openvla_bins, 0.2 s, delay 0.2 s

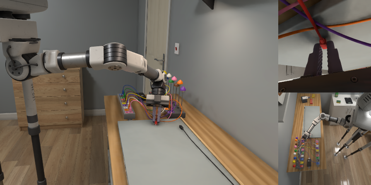R 82 131 1010, -10 91 -39, 99 6 -12, 11. Base. Camera 442, 3 -96 -28

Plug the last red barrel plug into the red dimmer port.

126 94 125 136 135 128 0 128 128 128
